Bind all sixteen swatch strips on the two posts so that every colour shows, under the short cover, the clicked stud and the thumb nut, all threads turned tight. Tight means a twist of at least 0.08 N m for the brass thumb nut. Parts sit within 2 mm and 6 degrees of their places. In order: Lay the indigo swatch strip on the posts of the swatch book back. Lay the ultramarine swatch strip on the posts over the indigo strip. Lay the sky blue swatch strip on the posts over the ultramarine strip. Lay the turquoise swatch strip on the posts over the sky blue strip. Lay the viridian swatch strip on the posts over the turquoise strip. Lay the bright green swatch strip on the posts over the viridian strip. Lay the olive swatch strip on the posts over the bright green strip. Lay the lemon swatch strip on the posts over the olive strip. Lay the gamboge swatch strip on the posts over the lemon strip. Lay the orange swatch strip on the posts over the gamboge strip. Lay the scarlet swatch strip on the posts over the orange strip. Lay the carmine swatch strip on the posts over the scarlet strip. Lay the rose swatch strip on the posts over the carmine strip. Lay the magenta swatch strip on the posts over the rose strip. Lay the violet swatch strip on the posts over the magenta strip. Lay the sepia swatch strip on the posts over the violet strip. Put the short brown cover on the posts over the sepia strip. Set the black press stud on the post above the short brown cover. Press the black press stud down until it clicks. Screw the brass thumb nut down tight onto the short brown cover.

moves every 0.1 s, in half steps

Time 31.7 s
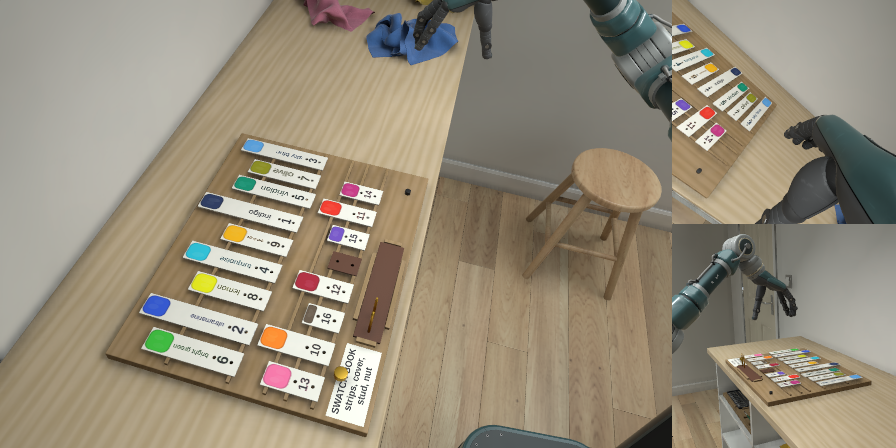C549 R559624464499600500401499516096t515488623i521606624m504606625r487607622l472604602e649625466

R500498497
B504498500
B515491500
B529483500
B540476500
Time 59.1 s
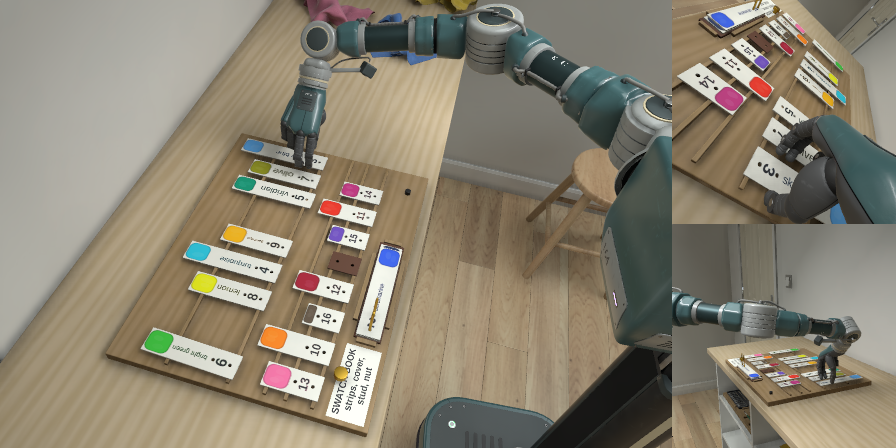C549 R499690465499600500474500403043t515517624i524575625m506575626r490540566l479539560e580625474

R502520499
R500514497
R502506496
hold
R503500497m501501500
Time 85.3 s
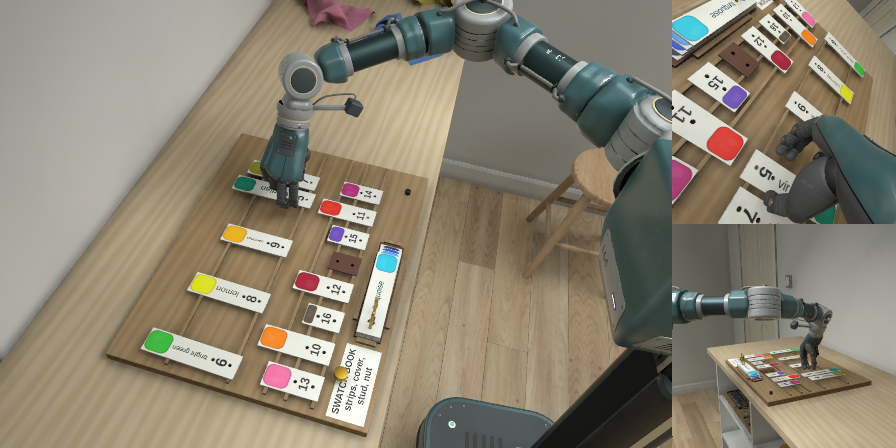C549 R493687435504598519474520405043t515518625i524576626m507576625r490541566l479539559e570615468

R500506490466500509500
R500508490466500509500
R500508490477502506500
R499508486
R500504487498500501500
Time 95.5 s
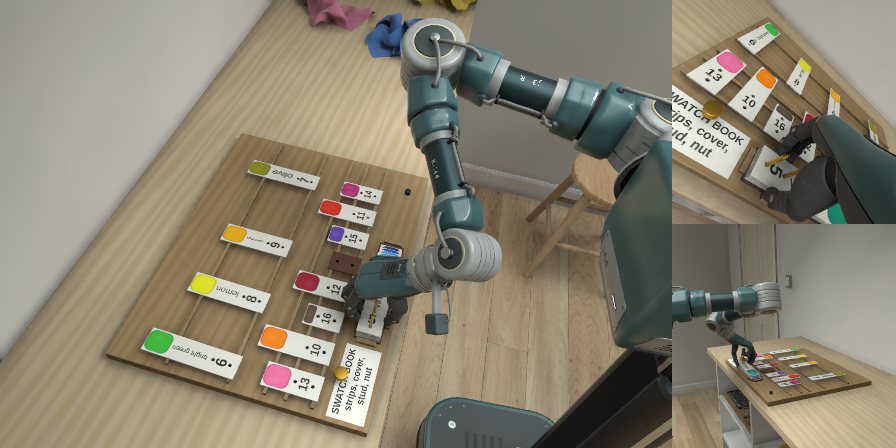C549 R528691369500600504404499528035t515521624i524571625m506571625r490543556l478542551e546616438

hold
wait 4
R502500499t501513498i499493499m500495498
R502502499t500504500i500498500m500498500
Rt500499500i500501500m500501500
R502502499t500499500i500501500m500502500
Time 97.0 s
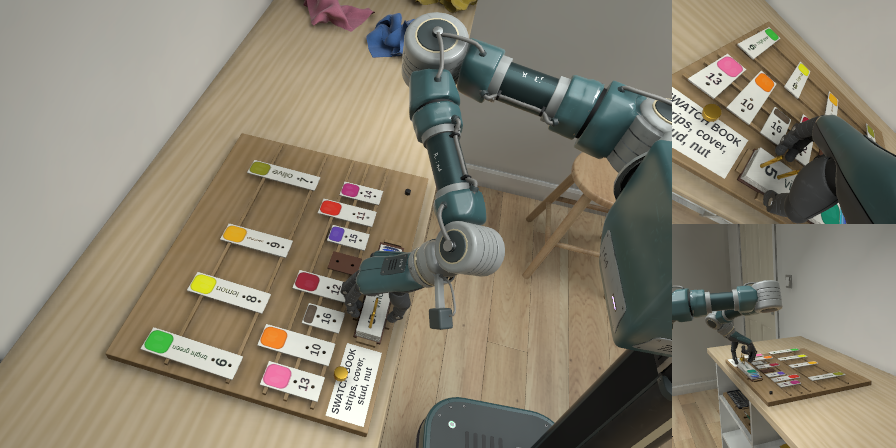C549 R528688369500600504403499526043t515517625i524575626m507575625r490542557l478541552e547613440

R482426491500456500500r500499504l501499505e532438546
R463426484499446498500l500499504e538440546
R432454473499440498500r500500502e529466536
R410488465497440500500r500500502l500499502e512500518
R397514463498440501500r500500502e497514500
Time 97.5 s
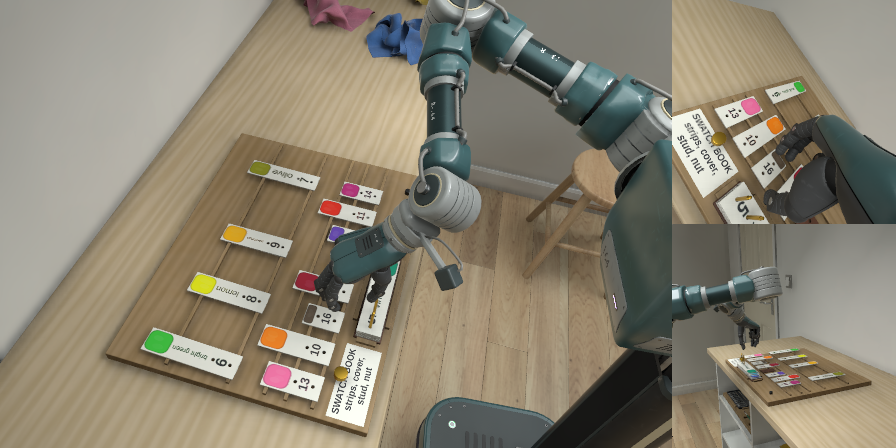C549 R516673365499600503403500478043t515518625i524576626m507576625r490540563l478539558e553603448

R397524460499440498500r500500502l501500501e487516487
R400528460499440498500r500500502e477516469
R400528460497440500500r500500502e473518460
R404526465498444501500e468520448
R409524468498448501500
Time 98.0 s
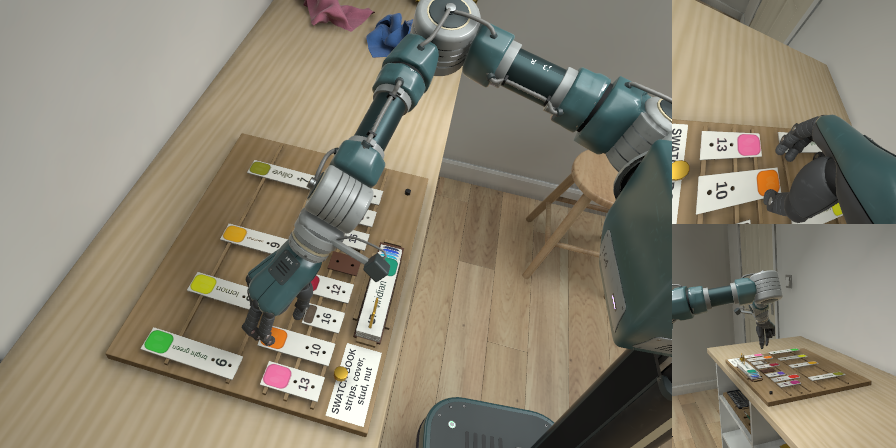C549 R490679356500600502427501432043t515518625i524576626m507576625r490540566l479539559e547607440

R414522467498450501500
R418522466498448501500
R428526469498450501500e476612427
R447534476497454500500e484596423
R469540487499464498500
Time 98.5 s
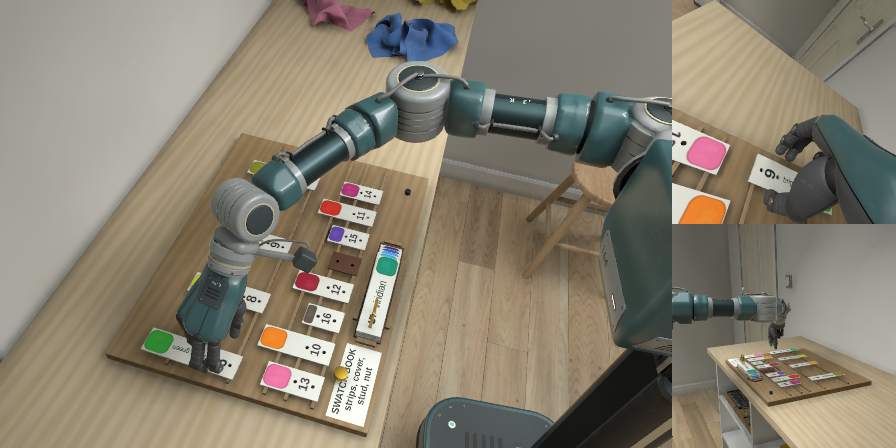C549 R470686349500600500462500408043t515518625i524576626m507576625r490540566l479539559e540628423

R486526493500480503500
R499516498500492503500
hold
hold
hold
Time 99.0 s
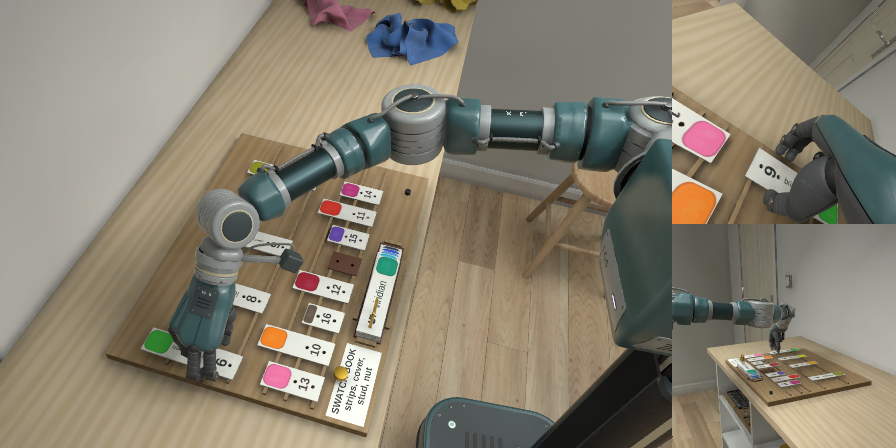C549 R468690348499600499471499404043t515518625i524576626m507576625r490540566l479539559e540632418

R503508497
R503518497
R503520497
R503514497
R503508497
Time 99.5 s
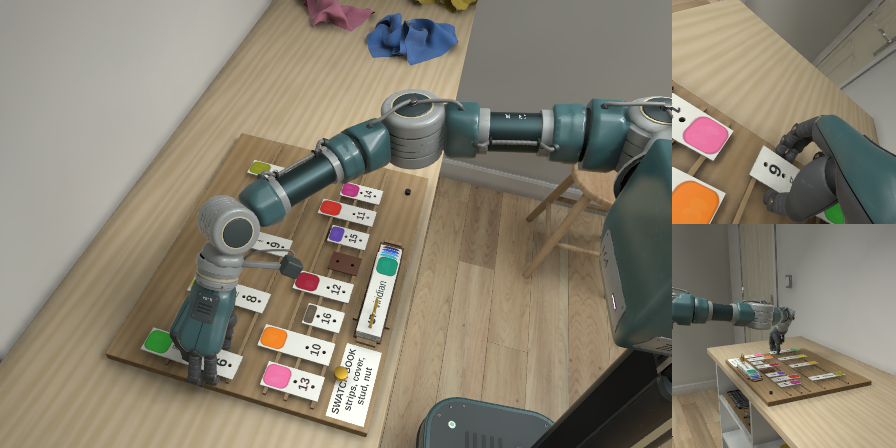C549 R468693348499600500471499404043t515518625i524576626m507576625r490540566l479539559e540634418

hold
hold
Rt500505500i500494500m500495500
hold
Rt500506500i500493500m500495500
Rt500502499i500498499m500499499
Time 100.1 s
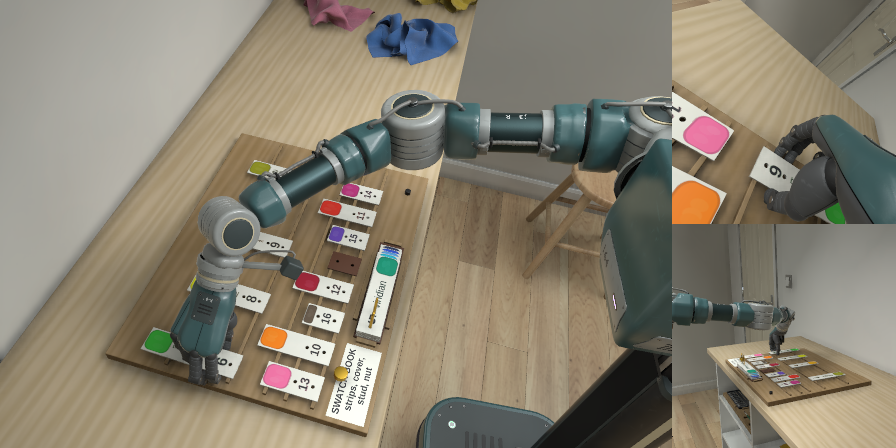C549 R468693348499600500471499404038t515519625i524571626m507572626r490540566l479539559e540634417

Rt500509498i499495499m500497499r500500499l500500499
Rt501516497i499493498m499494498r500500497l500500497
Rt501520496i499491498m499492498
Rr500500497
R502496499i499490498m500492498r500500497l501501498
R502488499l501501498
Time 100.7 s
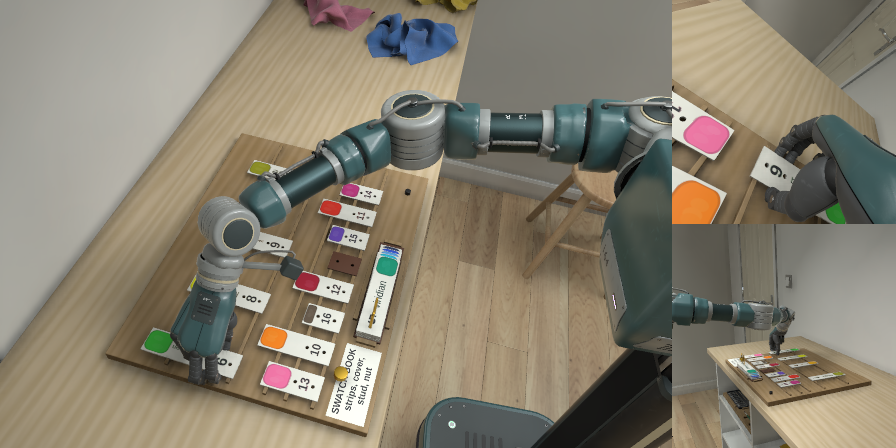C549 R468693348499600500471499404035t515521624i524571625m506571625r490540563l479539556e540634417

R504470499501510502500r500500497l501501498
R513450503501524502500r500500497l500500498
R530444509501538502500e508442561
R554454518500548500500r500501498l500500498e515426575
R571466524500552500500e522420575
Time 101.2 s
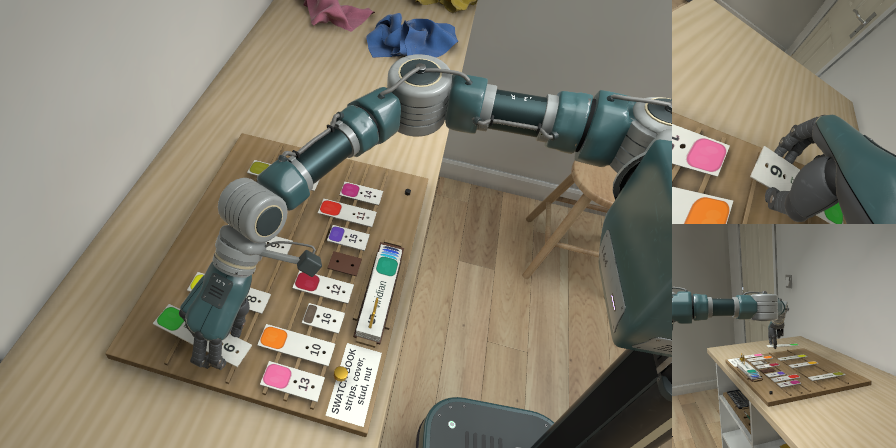C549 R473683350498600501449500414035t515521624i524571625m506571625r490540558l479540553e542622429

R584474527500554500500e528430565
R586476523500554500500t502518496r499501499l500501499e528450557
R593486525500556497500e528470550
R598478531500562500500e526474541
R609476535500570500500r500501499l500501499e525474537
